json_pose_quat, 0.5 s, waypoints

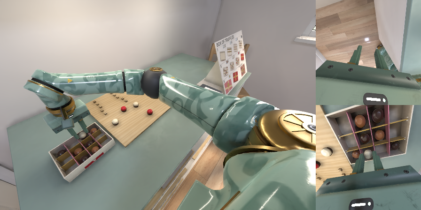R 592 -59 851, 1 0 -100, -8 100 0, 25. L 550 311 888, 0 -1 -100, -45 -90 1, 38. Base. Head -46 42. Camera 188 -61 1239, 51 -54 -67, -72 -69 0
{"right": {"position": [0.592, -0.059, 0.851], "rotation": [0.004, -0.039, 0.999, 0.002], "gripper": 0.025}, "left": {"position": [0.550, 0.311, 0.888], "rotation": [0.003, 0.973, -0.229, 0.000], "gripper": 0.038}, "base": [0.000, 0.000, 0.000], "head": [-0.810, 0.727]}

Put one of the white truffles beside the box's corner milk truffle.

{"right": {"position": [0.592, -0.059, 0.845], "rotation": [0.007, -0.042, 0.999, 0.001], "gripper": 0.038}, "left": {"position": [0.550, 0.310, 0.889], "rotation": [0.004, 0.975, -0.224, -0.001]}, "head": [-0.808, 0.727]}
